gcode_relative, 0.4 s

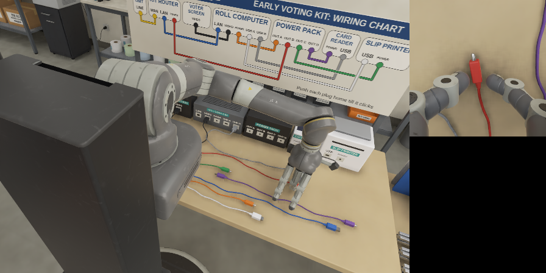R 461 -369 28, 0 -6 -100, -97 25 -2, 20, tips 0 -22 176, 30 124 157, 0 21 178, -30 123 159. Base. Camera -259 -245 775, 71 25 -66, 38 -92 6

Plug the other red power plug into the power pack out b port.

G91 G1 X0.2 Y-0.3 Z-7.1 A0.0 B0.0 C0.0 S18.8
M100 (thumb) 0.0 1.2 0.0
M100 (middle) 0.0 -1.8 -0.3
